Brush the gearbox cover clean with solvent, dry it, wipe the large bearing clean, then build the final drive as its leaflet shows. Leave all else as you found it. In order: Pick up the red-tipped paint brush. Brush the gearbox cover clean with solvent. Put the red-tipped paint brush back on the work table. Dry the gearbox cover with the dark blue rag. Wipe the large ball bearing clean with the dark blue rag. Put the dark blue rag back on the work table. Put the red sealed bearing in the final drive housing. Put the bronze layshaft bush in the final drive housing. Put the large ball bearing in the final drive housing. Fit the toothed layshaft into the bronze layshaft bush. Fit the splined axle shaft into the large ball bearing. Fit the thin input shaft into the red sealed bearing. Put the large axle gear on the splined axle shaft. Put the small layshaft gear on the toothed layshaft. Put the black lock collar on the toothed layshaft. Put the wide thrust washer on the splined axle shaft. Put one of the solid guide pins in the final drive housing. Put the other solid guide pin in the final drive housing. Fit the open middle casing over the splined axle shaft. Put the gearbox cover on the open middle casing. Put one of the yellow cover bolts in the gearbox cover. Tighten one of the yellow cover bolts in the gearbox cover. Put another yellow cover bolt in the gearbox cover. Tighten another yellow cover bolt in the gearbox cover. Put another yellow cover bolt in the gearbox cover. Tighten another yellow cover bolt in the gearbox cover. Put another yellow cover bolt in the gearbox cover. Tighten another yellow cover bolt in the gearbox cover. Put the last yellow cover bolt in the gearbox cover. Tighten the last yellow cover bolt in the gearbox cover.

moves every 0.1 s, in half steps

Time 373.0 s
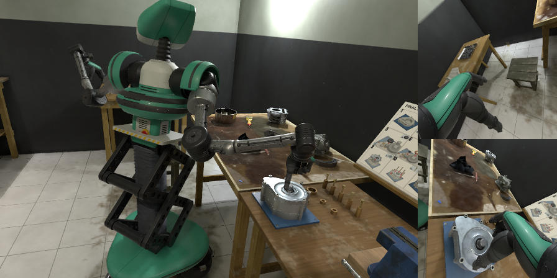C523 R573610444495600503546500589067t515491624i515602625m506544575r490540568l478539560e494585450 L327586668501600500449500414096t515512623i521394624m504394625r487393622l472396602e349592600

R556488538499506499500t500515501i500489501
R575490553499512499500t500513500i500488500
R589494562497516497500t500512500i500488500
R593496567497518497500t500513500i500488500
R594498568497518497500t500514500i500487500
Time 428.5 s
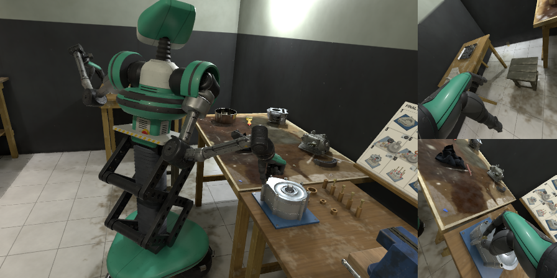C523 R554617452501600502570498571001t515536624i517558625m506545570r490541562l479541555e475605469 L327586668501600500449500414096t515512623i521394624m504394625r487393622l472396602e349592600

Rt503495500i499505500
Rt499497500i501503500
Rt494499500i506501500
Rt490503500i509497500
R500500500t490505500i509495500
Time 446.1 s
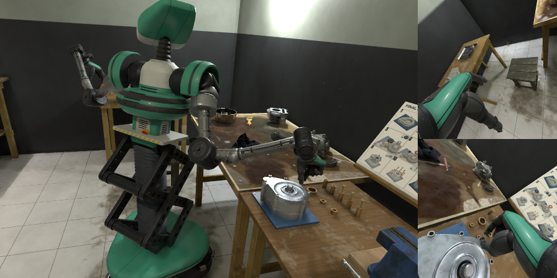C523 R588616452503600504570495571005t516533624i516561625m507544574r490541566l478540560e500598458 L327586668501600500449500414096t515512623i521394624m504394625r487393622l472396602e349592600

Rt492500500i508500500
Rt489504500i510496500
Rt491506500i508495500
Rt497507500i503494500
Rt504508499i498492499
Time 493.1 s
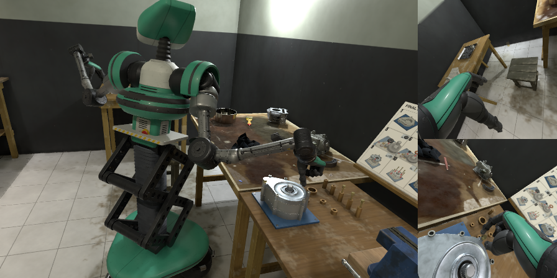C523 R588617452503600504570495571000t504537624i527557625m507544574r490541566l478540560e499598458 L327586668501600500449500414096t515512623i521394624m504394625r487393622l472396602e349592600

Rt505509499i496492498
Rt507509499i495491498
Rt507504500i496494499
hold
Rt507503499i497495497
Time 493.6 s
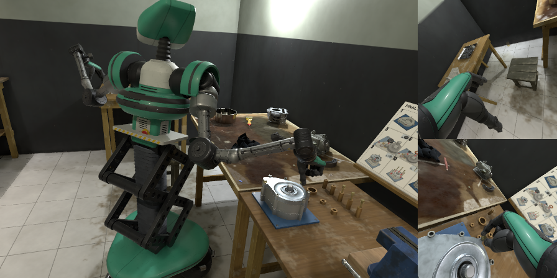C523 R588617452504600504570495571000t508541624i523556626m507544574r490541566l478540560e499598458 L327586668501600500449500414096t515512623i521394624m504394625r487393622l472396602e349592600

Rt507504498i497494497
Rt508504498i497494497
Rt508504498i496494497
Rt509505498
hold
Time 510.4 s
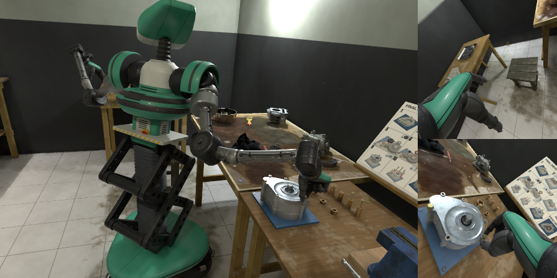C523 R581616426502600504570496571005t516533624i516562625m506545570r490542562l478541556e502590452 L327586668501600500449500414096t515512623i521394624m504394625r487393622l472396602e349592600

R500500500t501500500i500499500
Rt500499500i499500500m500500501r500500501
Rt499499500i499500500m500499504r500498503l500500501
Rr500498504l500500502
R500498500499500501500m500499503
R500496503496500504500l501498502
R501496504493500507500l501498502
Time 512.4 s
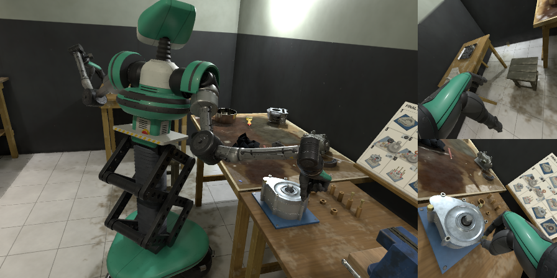C523 R581616427499600500570501571000t515536624i516557625m506544571r490540563l479539558e502589452 L327586668501600500449500414096t515512623i521394624m504394625r487393622l472396602e349592600

Rm500500497r500500497l501501497
Rm500500497r500500497
hold
Rm500500497r500501498l500500498
hold
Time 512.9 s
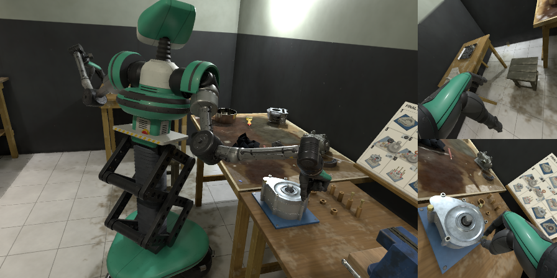C523 R581616427499600500570501571000t515536624i516557626m507544566r491540559l479540554e502589452 L327586668501600500449500414096t515512623i521394624m504394625r487393622l472396602e349592600

hold
Rm500501498r499501499l500501499
hold
hold
Rr500501499
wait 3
Rt501506498i501495498m500500501r500500501l500500501
Rt500497500i500503500m500500502r500499502
Rt499495500i500505500m500500503l500499502
Rt496496500i503503500r500500502l501499502
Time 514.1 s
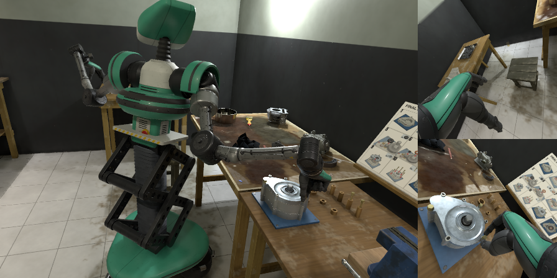C523 R581616427499600500570501571004t515533624i516561626m507545567r490541559l478540554e502589452 L327586668501600500449500414096t515512623i521394624m504394625r487393622l472396602e349592600

Rt492500500i507500500m500500502r500500502l501500502
Rt490504500i509497500m500500502r500500502
Rt492505500i508495500r500500502l500500502
Rt498506500i503494500m500500502
Rt504508500i498492499r500500501
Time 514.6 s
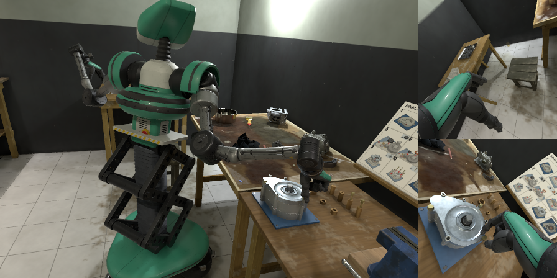C523 R581616427499600500570501571000t505538625i526555626m507545570r490541562l479540557e502589452 L327586668501600500449500414096t515512623i521394624m504394625r487393622l472396602e349592600

Rt508509499i495491498
Rt508505499i496494498r500500501
hold
Rt507504499i497495498m500500501l500500501
Rt507505499i497495498
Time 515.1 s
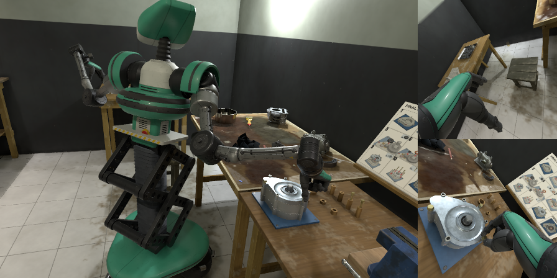C523 R581616427499600500570501571000t509539625i522555626m507545570r490541563l479540557e502589452 L327586668501600500449500414096t515512623i521394624m504394625r487393622l472396602e349592600

Rt507505498i496495497
Rt508506498
Ri497493497
Rt507508498
Rt506508497i499492498
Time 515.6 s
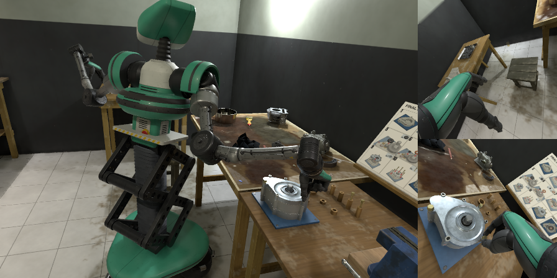C523 R581616427499600500570501571000t513537625i516557626m507545571r490541563l478540558e502589452 L327586668501600500449500414096t515512623i521394624m504394625r487393622l472396602e349592600

Rt503499499i499500500
Rt502496500i499503500
Rt501495500i499504500r500500501
Rt499497500i501503500
Rt494499500i505501500
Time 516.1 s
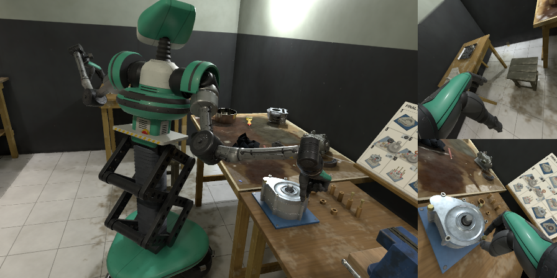C523 R581616427499600500570501571006t515532625i516561626m507545571r490541564l478540558e502589452 L327586668501600500449500414096t515512623i521394624m504394625r487393622l472396602e349592600

Rt490503500i509498500
Rt490505500i510495500
Rt495506500i506494500
Rt502507500i500493499
Rt506509499i495491498
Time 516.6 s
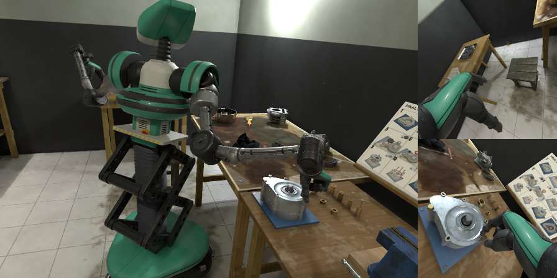C523 R581616427499600500570501571000t506540625i525554626m507545571r490541564l478540558e502589452 L327586668501600500449500414096t515512623i521394624m504394625r487393622l472396602e349592600

Rt507508499i495492498
Rt507504499i497495498
Ri498495498
Rt507505499i497495498
Rt507505498
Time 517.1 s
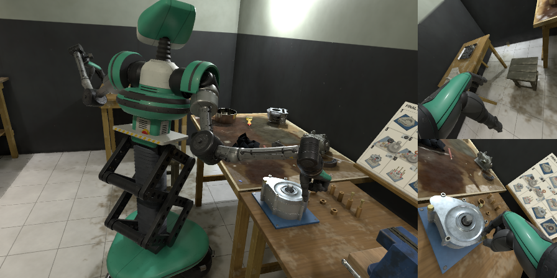C523 R581616427499600500570501571000t509539625i521555626m507545571r490541564l478540558e502589452 L327586668501600500449500414096t515512623i521394624m504394625r487393622l472396602e349592600

Rt507506498i496494497
Rt508506497
Ri497493497
Rt507508497
hold
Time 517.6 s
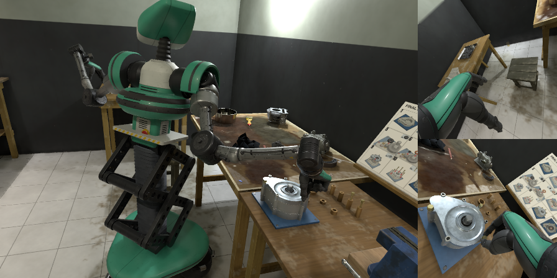C523 R581616427499600500570501571000t515537624i516557626m507545571r490541564l478540558e502589452 L327586668501600500449500414096t515512623i521394624m504394625r487393622l472396602e349592600

Rt502498500i500502500
Rt501495500i499505500
Rt500495500i500504500
Rt496497500i504502500
Rt491501500i508499500
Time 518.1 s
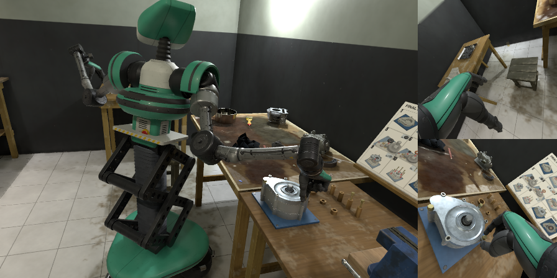C523 R581616427499600500570501571006t514532624i518561626m507545571r490541564l478540558e502589452 L327586668501600500449500414096t515512623i521394624m504394625r487393622l472396602e349592600

Rt489505500i510496500
Rt492507500i507495500
Rt499507500i502494499
Rt505508499i497492498
Rt508509499i495491498
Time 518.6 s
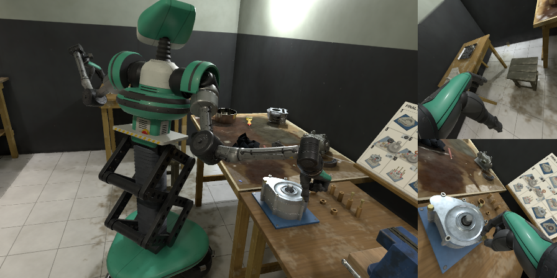C523 R581616427499600500570501571000t507541624i525554625m507545571r490541564l478540558e502589452 L327586668501600500449500414096t515512623i521394624m504394625r487393622l472396602e349592600

Rt507505500i496494499
Ri497495499
Rt507504499
Rt507505498i497495497
Rt508505498
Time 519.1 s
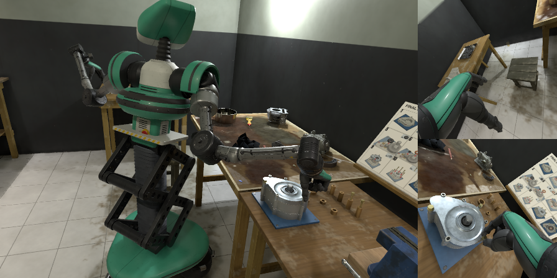C523 R581616427499600500570501571000t509539625i521555626m507545571r490541564l478540558e502589452 L327586668501600500449500414096t515512623i521394624m504394625r487393622l472396602e349592600

Ri497494497
Rt508507497i497493497
hold
Rt507508497i499492498
Rt503499500i499501500
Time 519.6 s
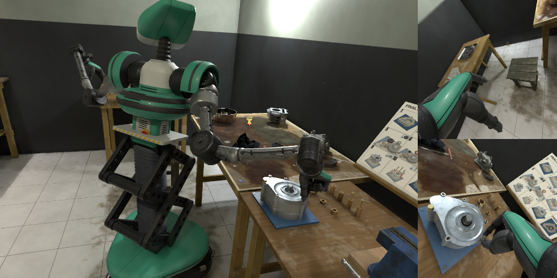C523 R581616427499600500570501571000t515537625i516557626m507545571r490541564l478540558e502589452 L327586668501600500449500414096t515512623i521394624m504394625r487393622l472396602e349592600

Rt502496500i499504500
Rt501495500i499504500
Rt498497500i502503500
Rt493500500i506500500
Rt489503500i509497500
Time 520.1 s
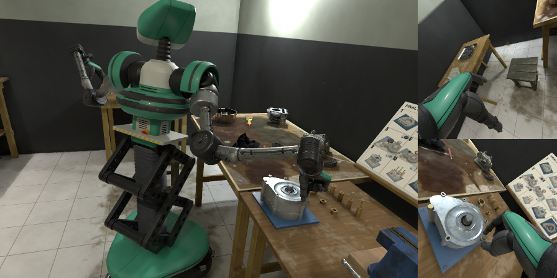C523 R581616427499600500570501571005t511533625i520561626m507545571r490541564l478540558e502589452 L327586668501600500449500414096t515512623i521394624m504394625r487393622l472396602e349592600

Rt490505500i509495500
Rt496506500i504494500
Rt503508499i499493498
Rt507509499i495491498
Rt508506499
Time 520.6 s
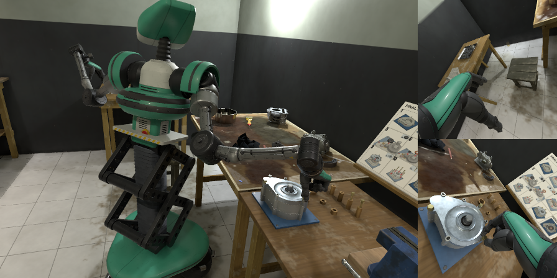C523 R581616427499600500570501571000t507541624i523554626m507545571r490541564l478540558e502589452 L327586668501600500449500414096t515512623i521394624m504394625r487393622l472396602e349592600

Ri497495499
Rt507504499
Ri498495498
Rt507505498i497494497
Rt507506498i496494497
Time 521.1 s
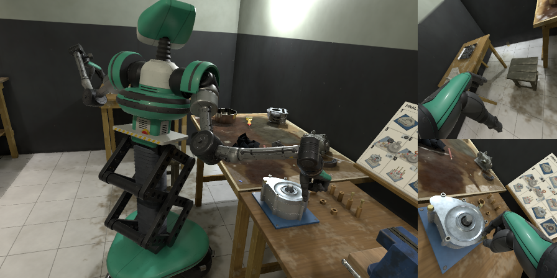C523 R581616427499600500570501571000t510538625i520556626m507545571r490541564l478540558e502589452 L327586668501600500449500414096t515512623i521394624m504394625r487393622l472396602e349592600

Rt508506498
Ri498493498
Rt507508497
Rt503500500i498500500
Rt503497500i499502500
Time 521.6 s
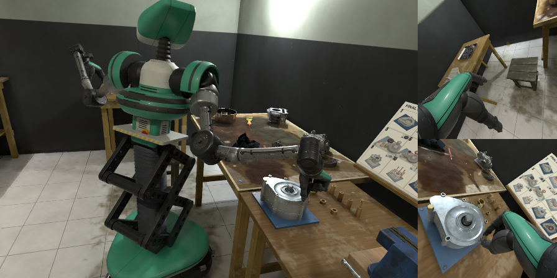C523 R581616427499600500570501571000t514536625i516558627m507545571r490541564l478540558e502589452 L327586668501600500449500414096t515512623i521394624m504394625r487393622l472396602e349592600

Rt502495500i499504499
Rt500496500i501503499
Rt494498500i504502500
Rt490502500i508499500
Rt489505500i509496500
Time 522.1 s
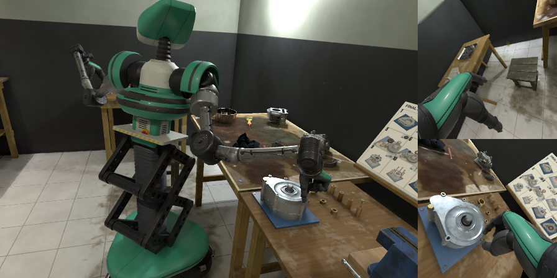C523 R581616427499600500570501571005t508533625i522561626m507545571r490541564l478540558e502589452 L327586668501600500449500414096t515512623i521394624m504394625r487393622l472396602e349592600

Rt494506500i506494500
Rt500507499i501493499
Rt506509499i497491498
Rt508509499i496491498
Rt507504500i496495499
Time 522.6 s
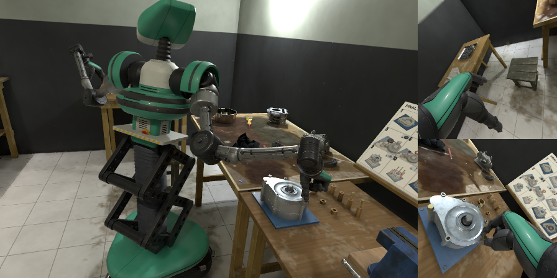C523 R581616427499600500570501571000t507541625i524553626m507545571r490541564l478540558e502589452 L327586668501600500449500414096t515512623i521394624m504394625r487393622l472396602e349592600

Rt507504499
Ri497495498
Rt507505498i497495497
Rt507506498i497494497
Rt508506498i497493497
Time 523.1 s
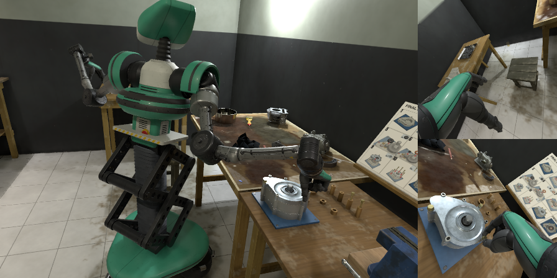C523 R581616427499600500570501571000t511538625i519556626m507545571r490541564l478540558e502589452 L327586668501600500449500414096t515512623i521394624m504394625r487393622l472396602e349592600

Ri497493497
Rt507508497
Ri500492498
Rt503499499i500501500
Rt502495500i500504500
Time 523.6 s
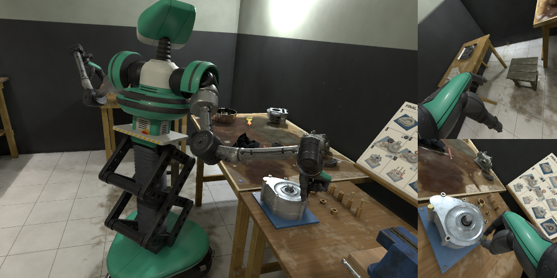C523 R581616427499600500570501571001t515536624i516559626m507545571r490541564l478540558e502589452 L327586668501600500449500414096t515512623i521394624m504394625r487393622l472396602e349592600

R500500500
Rt496497500i502502500
Rt492500500i507500500
Rt489504500i510497500
Rt491505500i508495500
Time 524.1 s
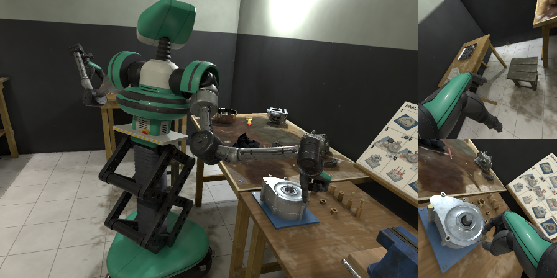C523 R581616427499600500570501571003t506534625i525559626m507545571r490541564l478540558e502589452 L327586668501600500449500414096t515512623i521394624m504394625r487393622l472396602e349592600

Rt497507500i503494500
Rt504508499i498492498
Rt507509499i495491498
Rt508505499i496494498
hold
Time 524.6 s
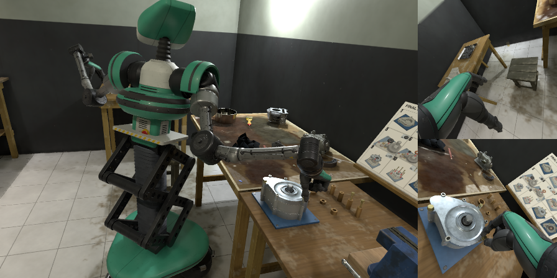C523 R581616427499600500570501571000t508540624i523554626m507545571r490541564l478540558e502589452 L327586668501600500449500414096t515512623i521394624m504394625r487393622l472396602e349592600

Rt507504499i498495498
Rt507505499i497495498
Rt507505499i496495498
Rt508506498
Ri497493497
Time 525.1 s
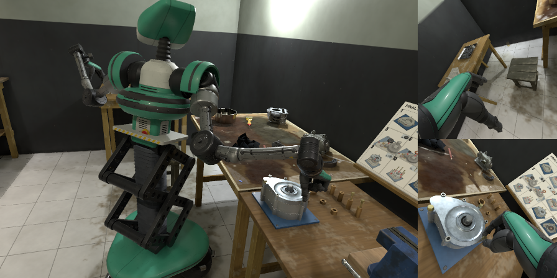C523 R581616427499600500570501571000t511538625i519556626m507545571r490541564l478540558e502589452 L327586668501600500449500414096t515512623i521394624m504394625r487393622l472396602e349592600

Rt508507497
hold
Rt504499500i499500500
Rt503497500i499503500
Rt502495500i499505500
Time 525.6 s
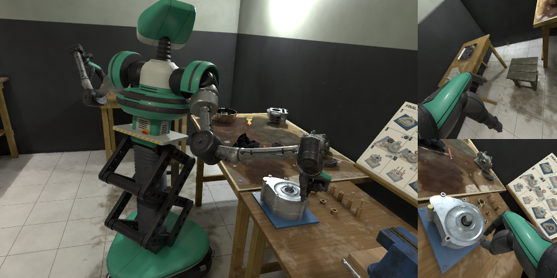C523 R581616427499600500570501571002t516535625i516559626m507545571r490541564l478540558e502589452 L327586668501600500449500414096t515512623i521394624m504394625r487393622l472396602e349592600

Rt498497500i501503500
Rt493499500i505501500
Rt490503500i509497500
Rt490505500i509495500
Rt495506500i505494500
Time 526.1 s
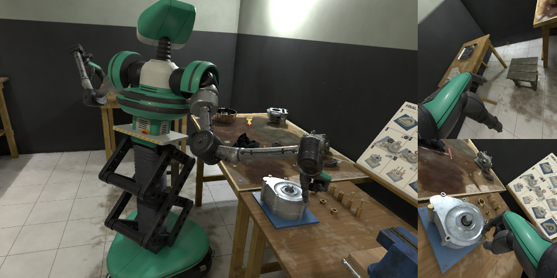C523 R581616427499600500570501571001t505536625i526558626m507545571r490541564l478540558e502589452 L327586668501600500449500414096t515512623i521394624m504394625r487393622l472396602e349592600

Rt501507500i500493499
Rt506509499i496492498
Rt507508498i495492497
Rt507504499i497495498
Ri497495498
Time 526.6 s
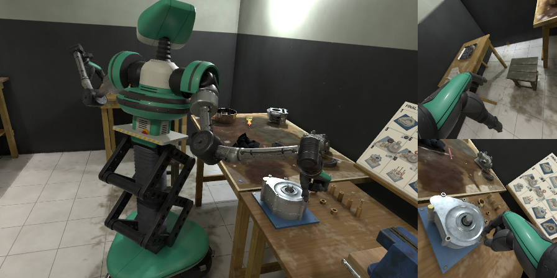C523 R581616427499600500570501571000t508540625i523554626m507545571r490541564l478540558e502589452 L327586668501600500449500414096t515512623i521394624m504394625r487393622l472396602e349592600

Rt507504499
Rt507505499i497495498
Rt508506498i497494498
Ri497494497
Rt507507497i497493497
